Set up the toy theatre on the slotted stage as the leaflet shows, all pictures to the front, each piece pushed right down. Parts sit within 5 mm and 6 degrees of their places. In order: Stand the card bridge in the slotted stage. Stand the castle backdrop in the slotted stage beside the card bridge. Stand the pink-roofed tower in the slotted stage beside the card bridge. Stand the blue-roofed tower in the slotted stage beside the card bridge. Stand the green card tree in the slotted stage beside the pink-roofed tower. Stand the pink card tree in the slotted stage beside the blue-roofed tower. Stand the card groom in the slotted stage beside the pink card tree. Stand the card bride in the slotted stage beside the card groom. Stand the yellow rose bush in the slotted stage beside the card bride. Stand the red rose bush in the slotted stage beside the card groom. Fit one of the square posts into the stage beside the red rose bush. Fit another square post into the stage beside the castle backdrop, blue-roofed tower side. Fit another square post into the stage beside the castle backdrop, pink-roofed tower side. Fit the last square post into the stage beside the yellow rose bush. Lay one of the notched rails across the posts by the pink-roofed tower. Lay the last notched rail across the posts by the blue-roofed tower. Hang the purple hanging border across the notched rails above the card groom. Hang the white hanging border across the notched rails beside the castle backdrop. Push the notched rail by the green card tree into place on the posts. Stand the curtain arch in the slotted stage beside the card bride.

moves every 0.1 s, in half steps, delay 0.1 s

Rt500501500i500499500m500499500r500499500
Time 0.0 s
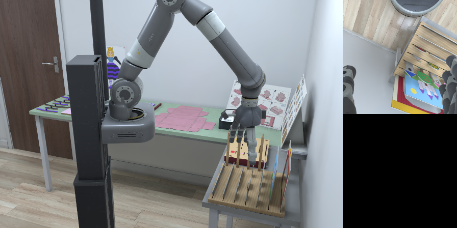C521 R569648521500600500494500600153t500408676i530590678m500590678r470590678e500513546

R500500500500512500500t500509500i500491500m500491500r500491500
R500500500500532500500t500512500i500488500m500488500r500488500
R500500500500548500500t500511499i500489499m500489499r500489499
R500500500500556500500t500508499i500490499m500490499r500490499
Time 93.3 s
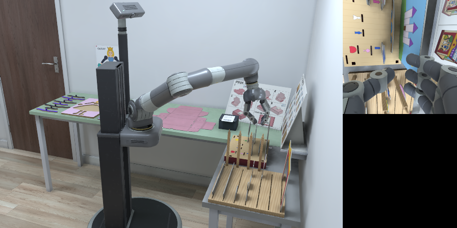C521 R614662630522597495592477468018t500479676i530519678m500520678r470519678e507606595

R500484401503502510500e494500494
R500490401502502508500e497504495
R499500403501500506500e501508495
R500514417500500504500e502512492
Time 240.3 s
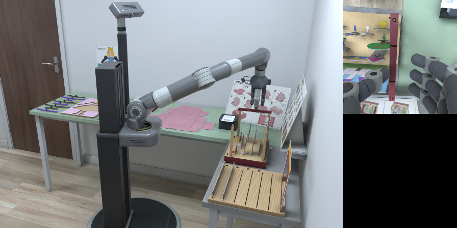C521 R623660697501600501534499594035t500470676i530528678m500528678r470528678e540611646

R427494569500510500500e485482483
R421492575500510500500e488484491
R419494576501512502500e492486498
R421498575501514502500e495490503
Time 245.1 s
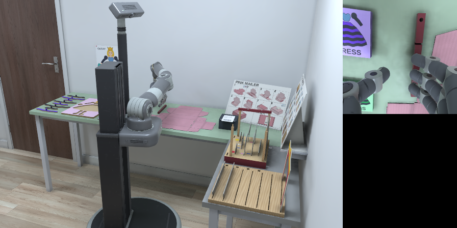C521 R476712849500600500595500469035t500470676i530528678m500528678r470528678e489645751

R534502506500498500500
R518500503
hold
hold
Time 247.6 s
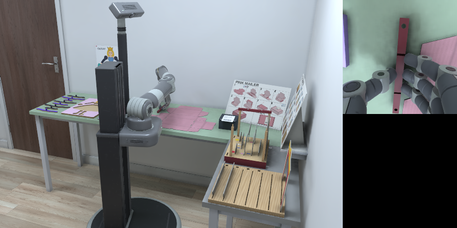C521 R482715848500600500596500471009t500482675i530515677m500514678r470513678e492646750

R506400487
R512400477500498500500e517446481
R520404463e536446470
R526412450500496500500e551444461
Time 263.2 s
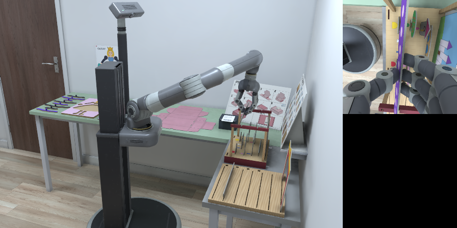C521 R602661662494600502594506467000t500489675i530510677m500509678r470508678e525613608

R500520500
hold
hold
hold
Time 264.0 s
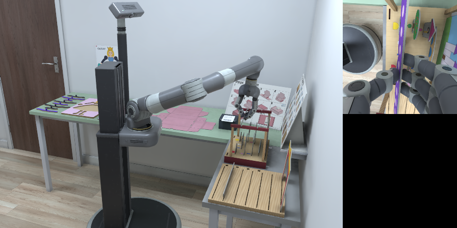C521 R602667662491600503594510469000t500489675i530510677m500509678r470508678e526616607

R502502499
R505502497
R506502499
R503502498499500498500
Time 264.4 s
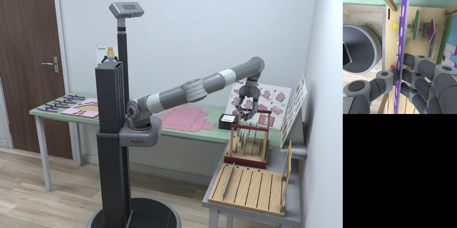C521 R602667662491600503594510469000t500489675i530510677m500509678r470508678e526616608

R499504498495500487500e492510482
R496504500491500477500
R492506502491500473500
R493508504492500475500
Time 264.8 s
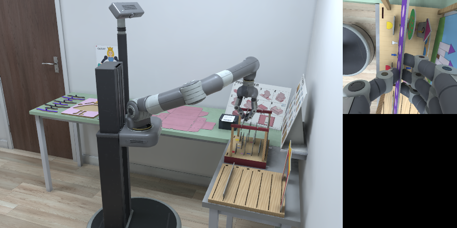C521 R602668662506600498595494469000t500489675i530510677m500509678r470508678e523618602

R497508502495500484500
R498510501496500493500
hold
hold
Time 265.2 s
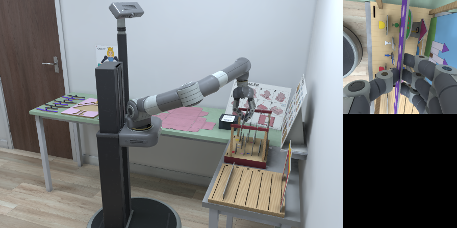C521 R602669662514599495594485469000t500489675i530510677m500509678r470508678e521618599

hold
Rt500509496i500495498m500494497r500494497
Rt500501500i500499500m500499500r500499500
Rt500499500i500501500m500501500r500501500
Rt500497500i500503500m500503500r500503500
Rt500496500i500504500m500504500r500504500
Rt500495500i500506500m500506500r500507500
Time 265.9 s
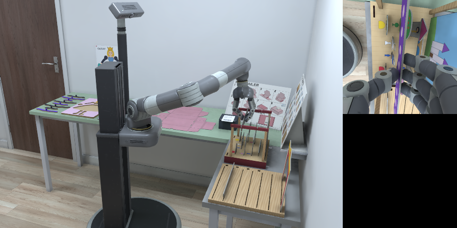C521 R602669662514599495594485469004t500486676i530513678m500512678r470511678e521619599

Rt500495500i500503500
Rt500497500i500502500
hold
hold
hold
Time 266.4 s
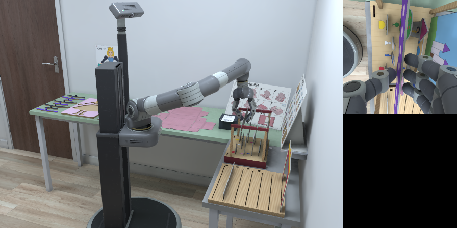C521 R602669662514599495594485469013t500481676i530517678m500517678r470517678e521619599

hold
R500482500t500497500i500503500m500502500r500502500
R500466500
R498464497m500502500
R496470489e492490498
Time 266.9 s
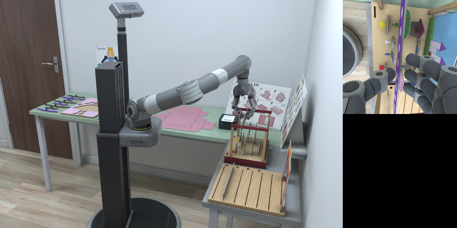C521 R601664662514599495594485469017t500479676i530519678m500519678r470519678e520615601

R488476468
R477484446
R470486425
R465488409502502499500e436500447
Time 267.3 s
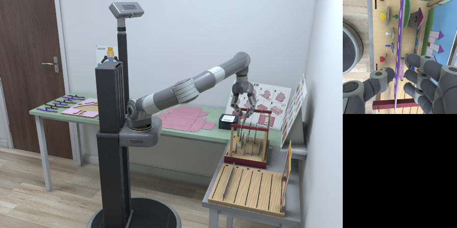C521 R597660650514599495594485469018t500479676i530520678m500519678r470519678e512613594

R462494404e432508445
R461500402e431508450
R462504404498500501500e431508455
R462510404497500499500e432510459
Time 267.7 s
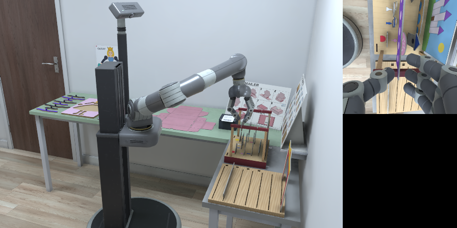C521 R588659629515599495594484468018t500479676i530520678m500519678r470519678e496615582

R463520406e431516462
R462530408500502500500e435522464
R464540412e437528465
R467550417e441534467
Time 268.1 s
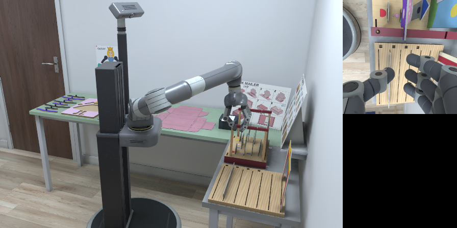C521 R580666608516599495593484468018t500479676i530520678m500519678r470519678e481621574

R470562422497502499500e446538471
R472570428e448542475
R473574435e455544478
R476578440e457550479
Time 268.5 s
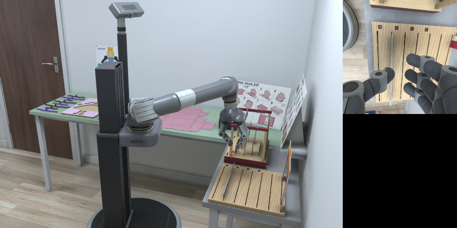C521 R574681591516599494593483467018t500479676i530520678m500519678r470519678e469630568

R477582442500500500500
R477580442
R478572448e465546488
R483562459
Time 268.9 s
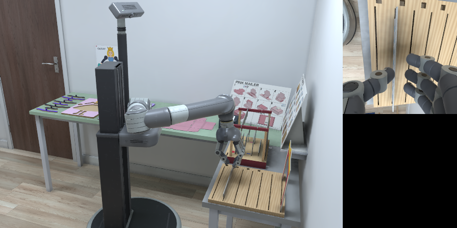C521 R569698579516599495593483467018t500479676i530520678m500519678r470519678e461641564

R490548476
R497534490
R499518498
hold
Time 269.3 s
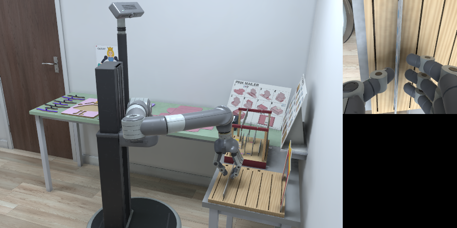C521 R567707575516599494593483467018t500479676i530520678m500519678r470519678e459645564

hold
hold
R501514502t500504500i500497500m500496500r500495500
R501528502t500505500i500496500m500495500
R500534500499500498500i500496500m500495500r500495500e494526497
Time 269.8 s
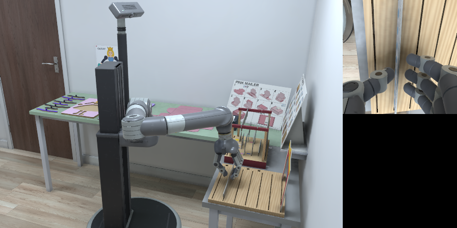C521 R567709575516599494593483467014t500480676i530518678m500518678r470517678e459647563

R500530500t500505500i500496500m500495500r500494500e496526498
R500516500t500505500i500496500m500495500r500494500
Rt500505500i500496500m500495500r500494500
Rt500505500i500496500m500495500
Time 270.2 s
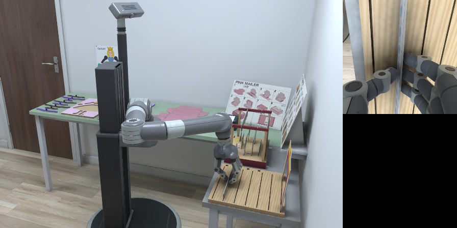C521 R568714575517598494593482467003t500486676i530514678m500511678r470510679e458650563

Rt500499500i500496500m500496500r500499499
Ri500496500m500500499
Rt500502499i500501500m500498499r500498499
R500498500t500511496i500498498m500495498r500495498
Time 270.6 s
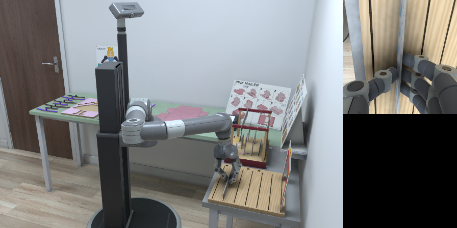C521 R567714575517598494593482467001t500485676i530510678m500509678r470509678e458650563

R500482500t500518493i500494497m500492497r500490497
R500462500t500521490i500491496m500489496r500488495
R500436500r500487495e500462504
R500414500r500488495e504454507
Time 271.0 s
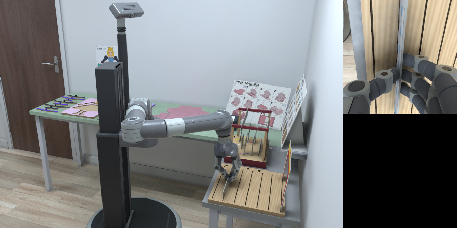C521 R567708575517598494593482467000t500488676i530510677m500509678r470508678e458645564

R503402505m500489495e508446509
R506398510i500491496e514440512
R510398517501500502500e521438516
R516402523e527440519
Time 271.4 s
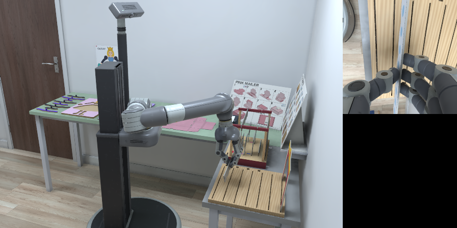C521 R569683578517598494593482467000t500488676i530510677m500509678r470508678e461632566

R524406532e537440523
R528410544501500502500e543440526
R533418552502500503500e552444530
R541426557e557448534
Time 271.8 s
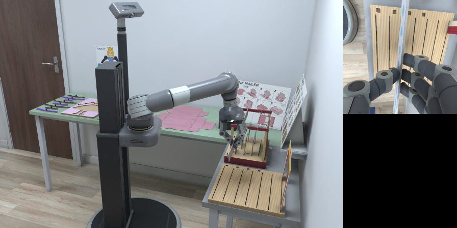C521 R574665585516599495593483467000t500488676i530510677m500509678r470508678e470619572

R545436564500500504500e565452539
R547444572501500506500e572456543
R553456578502500508500e576464546
R557468580502500508500e582472549
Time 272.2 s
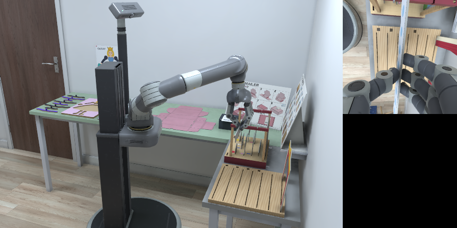C521 R585650603510599496594489467000t500488676i530510677m500508678r470508678e486609582

R557482585503500510500e584480552
R558494587503500510500e585488557
R560502585503500510500e584496560
R558506587505500509500e583502562
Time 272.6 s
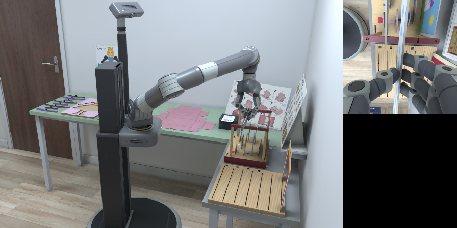C521 R597648619503600498594496466000t500488676i530510677m500508678r470508678e506606595

R558510587504500507500e578506565
R557514585501500506500e575512567
R557520585503500505500e570518568
R555524581502500503500e565522566
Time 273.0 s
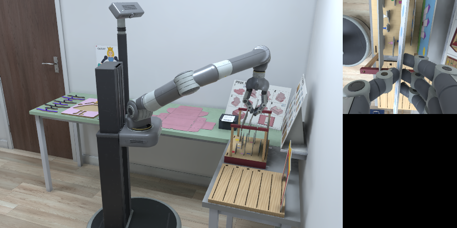C521 R609650639496600501594504466000t500488676i530510677m500508678r470508678e523608611

R549526571501500502500
R540528560
R524530537500500500500
R513532518
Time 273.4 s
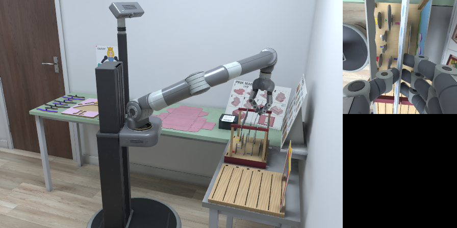C521 R619657654494600502594506466000t500488676i530510677m500508678r470508678e533612622

R506534506
R501534502
R499520498
hold
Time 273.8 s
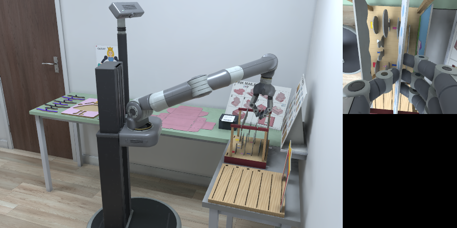C521 R620664655494600502594506466000t500488676i530510677m500508678r470508678e534616620

hold
R500500500
R500502500
R503508501503496505500
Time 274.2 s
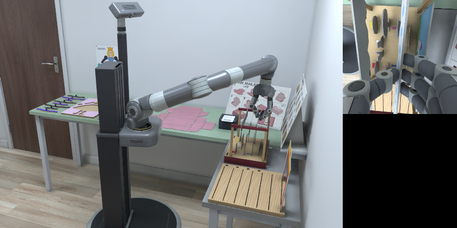C521 R620664655494600502594506466000t500488676i530510677m500508678r470508678e534616620

R503514501503494510500t500519491i500491497m500490496r500488495
R503514501502496508500
R500508500
R502502499
